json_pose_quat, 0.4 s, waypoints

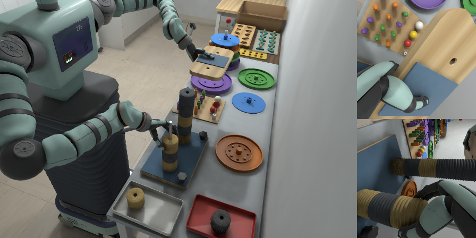R 475 -101 150, 62 -16 -77, 26 97 0, 54, tips 11 6 105, 18 73 106, 3 73 105. L 525 259 295, 99 -16 0, 0 0 100, 15, tips 13 -26 104, 18 -53 105, 4 -53 105. Base. Camera 672 -655 787, -21 71 -67, 95 32 4
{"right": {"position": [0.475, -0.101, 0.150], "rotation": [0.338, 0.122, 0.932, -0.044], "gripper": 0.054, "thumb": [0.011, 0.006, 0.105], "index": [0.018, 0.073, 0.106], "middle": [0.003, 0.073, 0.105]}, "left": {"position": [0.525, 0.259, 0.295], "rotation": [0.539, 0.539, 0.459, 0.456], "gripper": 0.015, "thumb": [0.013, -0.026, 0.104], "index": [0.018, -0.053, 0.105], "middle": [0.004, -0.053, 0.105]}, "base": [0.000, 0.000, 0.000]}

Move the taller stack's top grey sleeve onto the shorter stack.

{"right": {"position": [0.435, -0.068, 0.224], "gripper": 0.073, "thumb": [0.012, -0.003, 0.105], "index": [0.018, 0.081, 0.106], "middle": [0.003, 0.081, 0.105]}, "left": {"position": [0.525, 0.259, 0.296], "rotation": [0.539, 0.539, 0.459, 0.457], "gripper": 0.000, "thumb": [0.014, -0.039, 0.100], "index": [0.017, -0.042, 0.102], "middle": [0.004, -0.046, 0.102]}}
